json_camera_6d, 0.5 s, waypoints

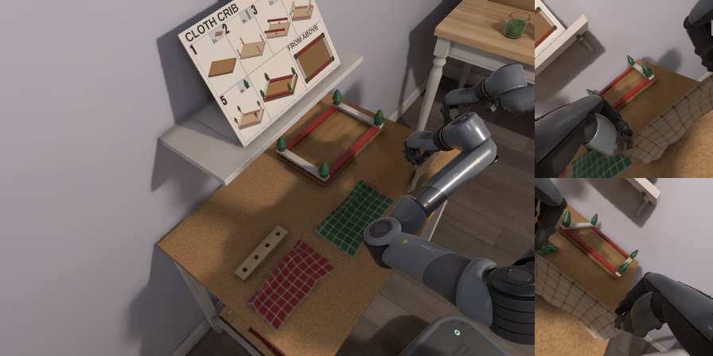R 577 -180 1262, 8 63 77, -77 -46 45, 0, tips 16 35 125, 24 51 125, 6 49 125, -14 42 56. L 443 -56 1177, 10 63 77, 72 49 -49, 0, tips 16 -37 125, 24 -52 125, 6 -49 125, -14 -43 56. Base. Camera 1058, -9 -63 -77
{"right": {"position": [0.577, -0.180, 1.262], "rotation": [-0.638, 0.629, -0.443, -0.765, -0.457, 0.453], "gripper": 0.000, "thumb": [0.016, 0.035, 0.125], "index": [0.024, 0.051, 0.125], "middle": [0.006, 0.049, 0.125], "ring": [-0.014, 0.042, 0.056]}, "left": {"position": [0.443, -0.056, 1.177], "rotation": [0.683, -0.604, 0.410, 0.724, 0.486, -0.490], "gripper": 0.000, "thumb": [0.016, -0.037, 0.125], "index": [0.024, -0.052, 0.125], "middle": [0.006, -0.049, 0.125], "ring": [-0.014, -0.043, 0.056]}, "base": [0.000, 0.000, 0.000]}

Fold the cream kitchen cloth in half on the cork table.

{"right": {"position": [0.563, -0.180, 1.288], "rotation": [-0.639, 0.630, -0.441, -0.764, -0.458, 0.454], "gripper": 0.000, "thumb": [0.018, 0.052, 0.119], "index": [0.023, 0.042, 0.122], "middle": [0.006, 0.040, 0.121], "ring": [-0.013, 0.042, 0.057]}, "left": {"position": [0.427, -0.054, 1.202], "rotation": [0.683, -0.603, 0.411, 0.724, 0.486, -0.491], "gripper": 0.000, "thumb": [0.018, -0.055, 0.119], "index": [0.023, -0.042, 0.122], "middle": [0.006, -0.042, 0.121], "ring": [-0.013, -0.042, 0.056]}, "base": [0.000, 0.000, 0.000]}
